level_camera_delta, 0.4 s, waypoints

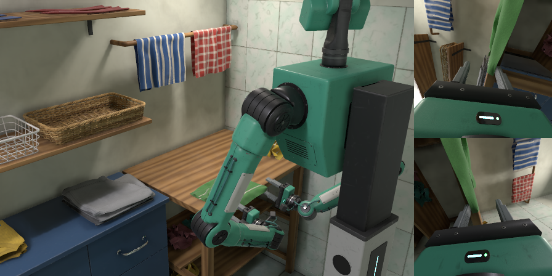R 266 881 1572, -72 -18 67, 14 -98 -11, 60. L 93 882 1389, -72 -17 67, -12 98 12, 60. Base. Camera 894, 0 38 92, 100 0 0

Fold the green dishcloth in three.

R502497498501500499497 L502498497499499501495 B500500500
